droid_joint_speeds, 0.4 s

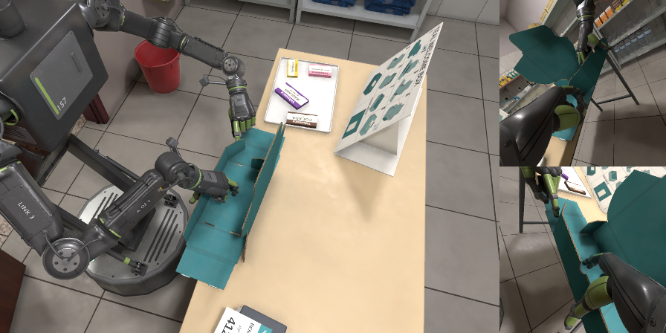R joints 42 26 -60 104 34 -74 26, 455 -31 822, -5 -7 -100, 80 59 -8, 96, tips 15 -16 120, 24 106 124, 6 107 125, -10 40 66, -21 39 60. L joints 11 45 -20 93 97 -52 -65, 454 216 800, 18 -33 -93, -44 82 -38, 0, tips 33 -78 94, 30 -109 122, 5 -40 64, -10 -37 59, -22 -37 54. Torso joints 427. Base. Camera 706 -498 1759, -16 53 -83, 96 29 0

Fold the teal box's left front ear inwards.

[0.00, 0.00, 0.00, 0.00, 0.00, 0.00, 0.00, 0.00, -0.002, 0.001, -0.001, 0.000, 0.000, 0.000, 0.000, 0.000, 0.000, 0.000, 0.000, 0.000, 0.000, 0.000, 0.000, 0.76, -0.40, -0.32, -0.78, 0.10, -0.72, -0.52, 1.00, 0.000, 0.000, 0.000, 0.000, 0.000, 0.000, 0.000, 0.000, 0.000, 0.000, 0.000, 0.000, 0.000, 0.000, 0.000, 0.000, 0.000, 0.000, 0.000]
